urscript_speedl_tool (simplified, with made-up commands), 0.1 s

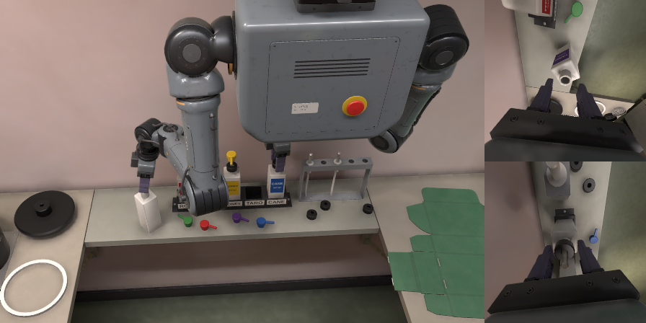R 127 1143 1162, 0 100 0, 20 0 -98, 47. L -299 1119 1045, -21 98 -2, 7 0 -100, 47. Base. Camera 1336, 1 70 71, 100 -1 0

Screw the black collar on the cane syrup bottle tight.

right: speedl(in_tool([0.003, 0.006, 0.000, 0.02, 0.01, 0.92]), a=5)
right: rq_move(235)
left: speedl(in_tool([0.000, 0.000, 0.000, 0.00, 0.00, 0.00]), a=5)
left: rq_move(129)
set_base([0.000, 0.000, 0.00])
